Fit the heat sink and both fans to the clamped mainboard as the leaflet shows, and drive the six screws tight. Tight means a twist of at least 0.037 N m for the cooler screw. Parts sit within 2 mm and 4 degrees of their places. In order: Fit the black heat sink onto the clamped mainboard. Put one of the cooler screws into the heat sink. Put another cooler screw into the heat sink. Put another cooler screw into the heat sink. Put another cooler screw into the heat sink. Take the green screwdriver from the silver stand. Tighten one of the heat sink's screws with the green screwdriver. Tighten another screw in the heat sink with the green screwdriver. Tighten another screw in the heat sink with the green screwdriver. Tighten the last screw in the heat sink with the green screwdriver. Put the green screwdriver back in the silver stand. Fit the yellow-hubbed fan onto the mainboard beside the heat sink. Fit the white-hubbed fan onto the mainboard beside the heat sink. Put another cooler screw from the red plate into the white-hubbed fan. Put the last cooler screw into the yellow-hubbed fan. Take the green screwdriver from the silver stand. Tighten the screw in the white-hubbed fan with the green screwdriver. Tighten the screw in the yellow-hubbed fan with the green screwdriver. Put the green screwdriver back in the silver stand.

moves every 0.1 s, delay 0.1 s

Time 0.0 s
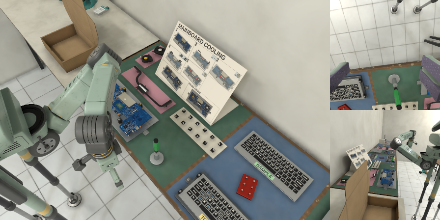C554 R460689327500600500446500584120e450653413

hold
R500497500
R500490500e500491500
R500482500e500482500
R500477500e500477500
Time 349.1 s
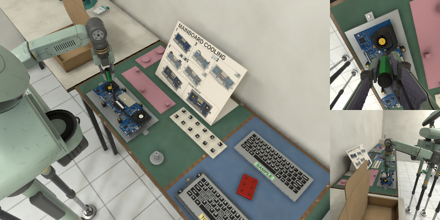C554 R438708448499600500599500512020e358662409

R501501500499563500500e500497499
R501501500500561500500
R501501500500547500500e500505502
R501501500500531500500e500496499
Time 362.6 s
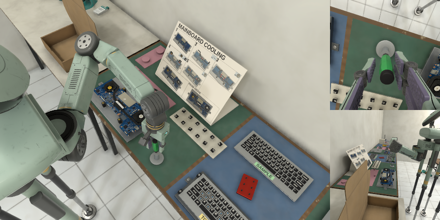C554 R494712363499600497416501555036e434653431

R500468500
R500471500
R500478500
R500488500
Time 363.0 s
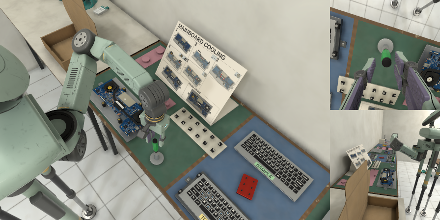C554 R494700363499600497416501554036e433649430

hold
hold
hold
R500487500
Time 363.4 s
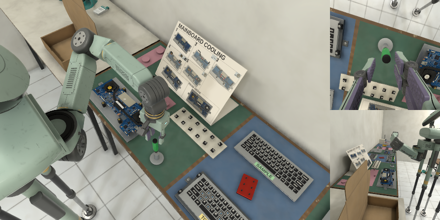C554 R494698363499600497416501555036e433649430

R500474500e498488495
R501464500e498484493
R500466500e499486493
R500473500e500490495
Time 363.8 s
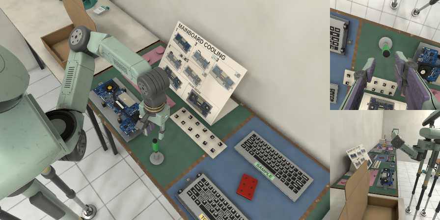C554 R494685363499600497416501554036e433644427

R500481500e500493496
R500489500e500496498
Re500498499
hold
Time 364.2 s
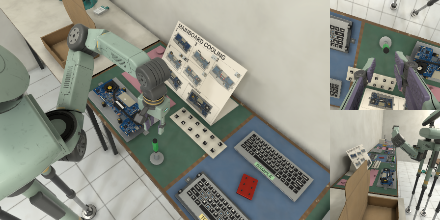C554 R494680363499600497416501555036e433642426

hold
hold
hold
hold
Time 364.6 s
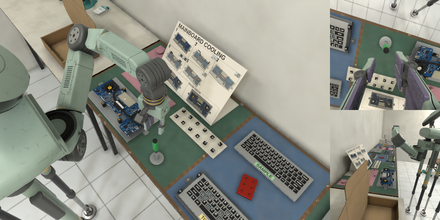C554 R494680363499600497416501555036e433641426

hold
hold
hold
hold
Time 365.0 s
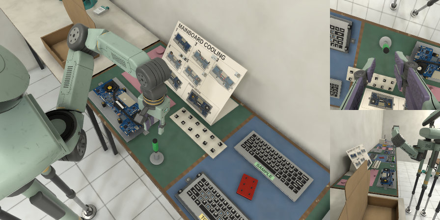C554 R494680363499600497416501554036e433641426

done
